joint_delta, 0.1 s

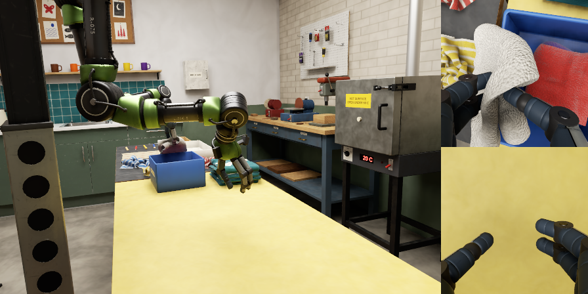R joints 31 -10 101 34 -105 47, 390 -321 951, 24 -5 -97, 20 -98 10, 46, tips 0 -32 146, 12 31 147, -12 31 147. L joints 26 2 95 30 -103 59, 474 363 986, 20 17 -97, -9 -98 -19, 7, tips 0 -4 141, 12 -28 146, -12 -28 146. Torso joints 845. Base. Camera -110 -1109 1227, 49 86 -17, 86 -50 -4

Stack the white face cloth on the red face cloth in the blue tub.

R500500500500500500501t500499500i500500500m500501500 L475490496492509505493t500484489i500521493m500517496 B500500500
